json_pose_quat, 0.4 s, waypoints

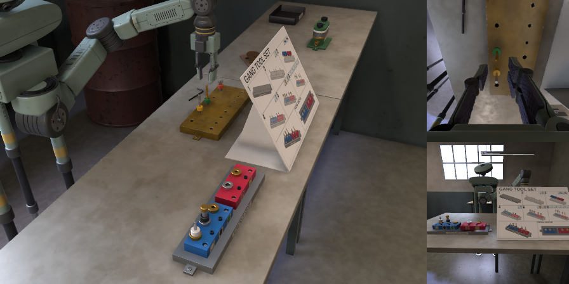R 554 427 145, 0 -1 -100, 100 0 0, 35. Base. Camera 1118 -765 767, -34 75 -56, 91 41 -1
{"arm": {"position": [0.554, 0.427, 0.145], "rotation": [0.004, 0.709, 0.705, -0.002], "gripper": 0.035}, "base": [0.000, 0.000, 0.000]}

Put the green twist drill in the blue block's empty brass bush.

{"arm": {"position": [0.552, 0.437, 0.137], "rotation": [0.000, 0.708, 0.706, 0.001]}, "base": [0.000, 0.000, 0.001]}
